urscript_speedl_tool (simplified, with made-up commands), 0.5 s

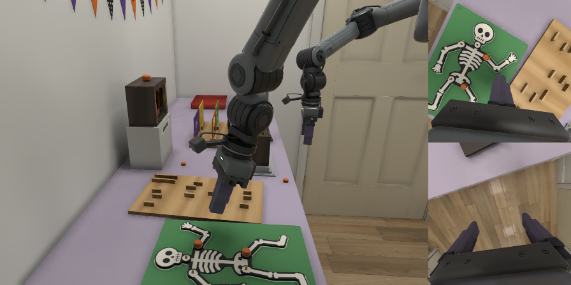R 345 419 1094, -1 100 -1, 19 1 98, 94. L 4 369 556, -30 95 -7, -23 0 97, 0. Base. Camera 441, 0 37 93, 100 1 0

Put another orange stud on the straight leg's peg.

right: speedl(in_tool([0.000, 0.000, 0.000, 0.00, 0.00, 0.00]), a=5)
right: rq_move(0)
left: speedl(in_tool([-0.216, 0.177, -0.070, -0.18, -0.01, 0.58]), a=5)
left: rq_move(179)
set_base([0.000, 0.000, 0.000])
